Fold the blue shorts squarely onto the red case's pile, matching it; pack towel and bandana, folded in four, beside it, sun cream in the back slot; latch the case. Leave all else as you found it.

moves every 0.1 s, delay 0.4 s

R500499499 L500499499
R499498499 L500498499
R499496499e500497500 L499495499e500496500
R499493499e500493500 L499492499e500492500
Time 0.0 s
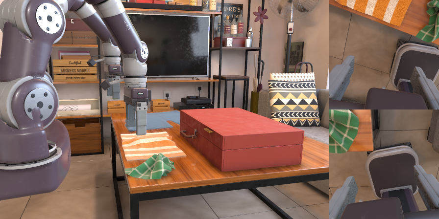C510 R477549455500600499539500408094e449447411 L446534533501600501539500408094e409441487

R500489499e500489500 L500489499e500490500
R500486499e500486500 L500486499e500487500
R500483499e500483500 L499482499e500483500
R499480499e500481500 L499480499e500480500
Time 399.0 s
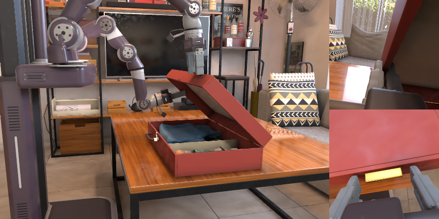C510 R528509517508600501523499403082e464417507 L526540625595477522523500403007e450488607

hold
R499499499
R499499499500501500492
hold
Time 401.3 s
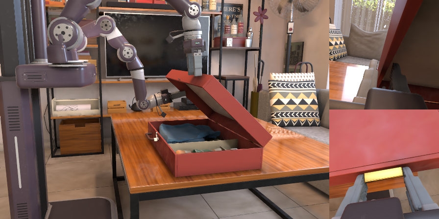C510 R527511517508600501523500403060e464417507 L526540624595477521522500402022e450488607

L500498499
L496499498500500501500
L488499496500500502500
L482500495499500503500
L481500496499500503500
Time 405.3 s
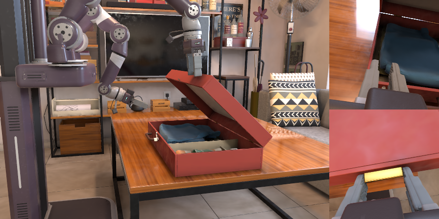C510 R527511517508600502523500403060e464417507 L476557605589542520521500402017e444467594

R495504497500501498500 L494518491499500505500
R495503497500501498500 L498514494
R496503497 L501513496499500502500
R496503497499501498500 L501513496499500502503
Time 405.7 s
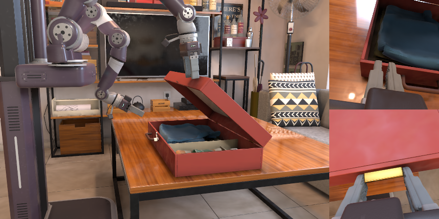C510 R524513516513599502523499403060e462415507 L471566599585550519522500402009e444473586

R496503497 L501513495500501502503
R496503497499501498500 L501513495500501501493
R496504497499501498500 L501513496500500501500
R496503497499501498500 L501513496499500502495
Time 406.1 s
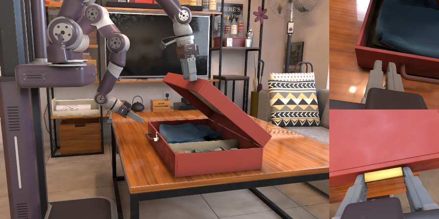C510 R522515516515599503523500403060e461415506 L470574597582554518522500402009e444478582

R496503497 L501513496499500502500
R496504497499501498500 L501511496
R494507496500501497500 L500506497500500501500
R492509496500501496500
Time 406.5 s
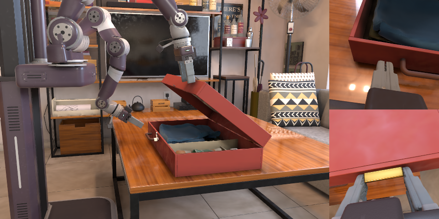C510 R521517515519598504523499403060e459414506 L471580595581555518521500402001e444483580

R492510495500501495500 L499500500
R492510495499501495500
R492510495499501496500
R492511495499501496500
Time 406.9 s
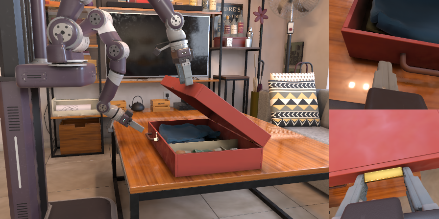C510 R518520515522598504523499403060e458414506 L472585593580557517521500402000e444486578

R492511495499501496500
R492511495499501496500
R493511495499502496500
R493511495499501496500
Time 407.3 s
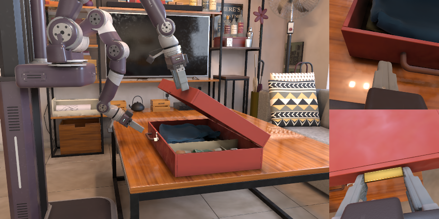C510 R515524514528596506523499403060e457414505 L472585593580557517521500402000e444486578

R493511494500501496500
R494511493500501495500
R494512493499501495500
R495512494499501496500
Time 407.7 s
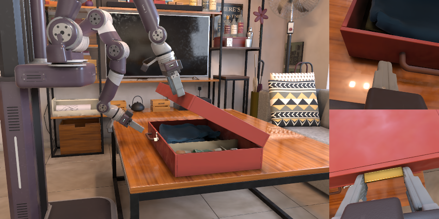C510 R511530513535593506522498403060e457416506 L472585593580557517521500402000e444486578

R495512494499501496500
R495511494499501495500
R495512494499502495500
R496512494499502496500
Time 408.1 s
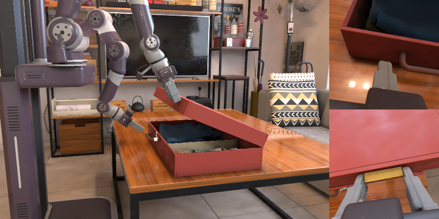C510 R508535513542591507522498403060e458419506 L472585593580557517521500402000e444486578

R496512494499502496500
R496512494499502495500e510513503
R496513494499502495500e510515504
R496513494499503495500e509516504
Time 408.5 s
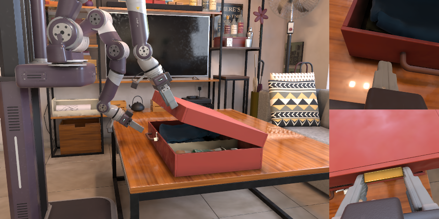C510 R505541512548587509522497403060e461423506 L472585593580557517521500402000e444486578

R497512494498503495500
R497512494498503496500
R497513494498503496500
R497513494498503495500
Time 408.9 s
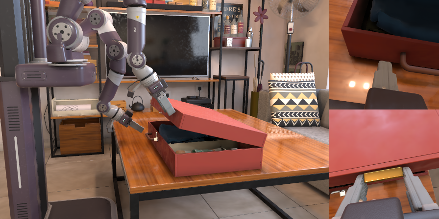C510 R503547512553584510522497403060e465430505 L472585593580557517521500402000e444486578

R498513494498503495500
R498513494498503495500
R498516494499504494500
R498518494499504494500
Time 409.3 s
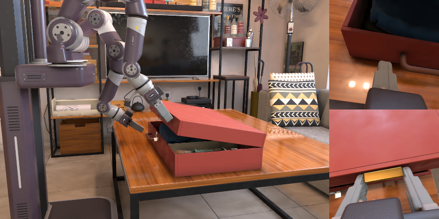C510 R501553511559580511522497402060e469438506 L472585593580557517521500402000e444486578

R499511494
hold
R501499495499504499500
hold
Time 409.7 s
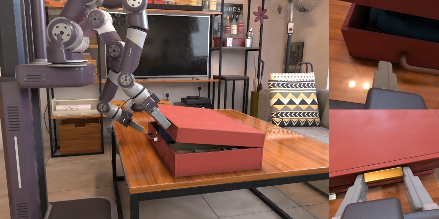C510 R499559511565575512521497402060e472448505 L472585593580557517521500402000e444486578

hold
R501502496500502499500
R500505497502500498500
R500506498504498498500
